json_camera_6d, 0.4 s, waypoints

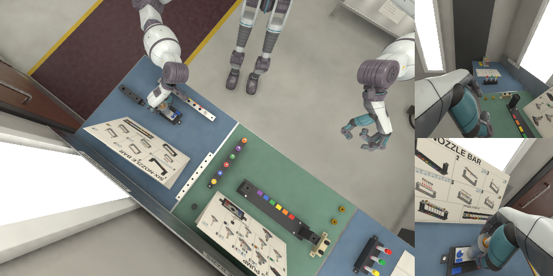R -219 -156 1082, 3 18 98, -93 38 -4, 46, tips 18 23 153, 34 90 155, 9 89 154. L 538 19 801, -36 66 66, -82 -56 12, 25, tips 24 -27 133, 25 -89 136, 9 -55 93. Base. Camera 2014, -1 -18 -98
{"right": {"position": [-0.219, -0.156, 1.082], "rotation": [0.378, 0.908, -0.181, -0.925, 0.377, -0.045], "gripper": 0.046, "thumb": [0.018, 0.023, 0.153], "index": [0.034, 0.090, 0.155], "middle": [0.009, 0.089, 0.154]}, "left": {"position": [0.538, 0.019, 0.801], "rotation": [-0.448, 0.498, -0.743, -0.820, -0.561, 0.118], "gripper": 0.025, "thumb": [0.024, -0.027, 0.133], "index": [0.025, -0.089, 0.136], "middle": [0.009, -0.055, 0.093]}, "base": [0.000, 0.000, 0.000]}

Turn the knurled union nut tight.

{"right": {"position": [-0.218, -0.155, 1.083], "rotation": [0.867, 0.486, -0.112, -0.498, 0.855, -0.144], "gripper": 0.055, "thumb": [0.020, 0.018, 0.153], "index": [0.034, 0.095, 0.155], "middle": [0.010, 0.095, 0.154]}, "left": {"position": [0.539, 0.019, 0.802], "rotation": [-0.447, 0.498, -0.743, -0.819, -0.561, 0.117], "gripper": 0.024, "thumb": [0.024, -0.026, 0.133], "index": [0.025, -0.089, 0.136], "middle": [0.009, -0.055, 0.093]}, "base": [0.000, 0.000, 0.000]}
